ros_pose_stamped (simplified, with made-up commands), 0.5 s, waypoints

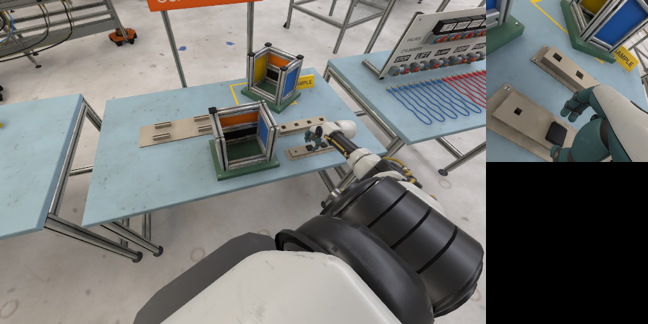R 360 -660 46, 0 0 -100, 94 -34 0, 43, tips 15 17 125, 24 76 125, 6 76 125, -10 40 66, -21 39 60. Base. Head -35 55. Camera 49 -48 766, 47 -33 -82, -57 -82 0
pose: {position: {x: 0.3601, y: -0.6600, z: 0.0457}, orientation: {x: -0.817, y: -0.576, z: -0.002, w: 0.000}}
gripper: {position: 0.0434}
thumb: {thumb_x: 0.0154, thumb_y: 0.0174, thumb_z: 0.1246}
index: {index_x: 0.0238, index_y: 0.0759, index_z: 0.1253}
middle: {middle_x: 0.0065, middle_y: 0.0758, middle_z: 0.1250}
ring: {ring_x: -0.0097, ring_y: 0.0401, ring_z: 0.0661}
little: {little_x: -0.0214, little_y: 0.0391, little_z: 0.0598}
base: {forward: 0.0000, left: 0.0000, turn_left: 0.000}
head: {pan: -0.609, tilt: 0.959}

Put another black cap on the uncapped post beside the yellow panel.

pose: {position: {x: 0.3605, y: -0.6598, z: 0.0278}, orientation: {x: -0.817, y: -0.576, z: -0.002, w: 0.000}}
gripper: {position: 0.0432}
thumb: {thumb_x: 0.0147, thumb_y: 0.0176, thumb_z: 0.1247}
index: {index_x: 0.0238, index_y: 0.0758, index_z: 0.1253}
middle: {middle_x: 0.0065, middle_y: 0.0752, middle_z: 0.1250}
ring: {ring_x: -0.0097, ring_y: 0.0402, ring_z: 0.0659}
little: {little_x: -0.0213, little_y: 0.0391, little_z: 0.0598}
base: {forward: 0.0004, left: 0.0001, turn_left: 0.000}
head: {pan: -0.597, tilt: 0.957}
